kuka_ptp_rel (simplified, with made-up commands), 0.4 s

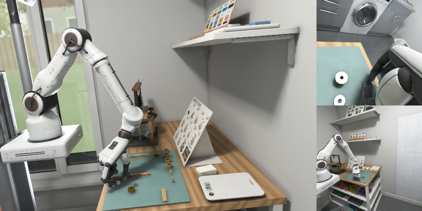R joints 14 36 118 -55 64 136, 416 -216 26, 0 0 -100, -74 -67 0, 6, tips 25 47 155, 26 84 157, 9 63 91, -14 60 82, -31 59 74. Torso joints 586. Base. Camera 589 -1141 554, 3 98 -21, 100 -5 -8

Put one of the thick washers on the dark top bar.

PTP_REL {A1 -5.72, A2 -5.99, A3 0.94, A4 0.47, A5 7.24, A6 -5.25}
GRIP(0.0)
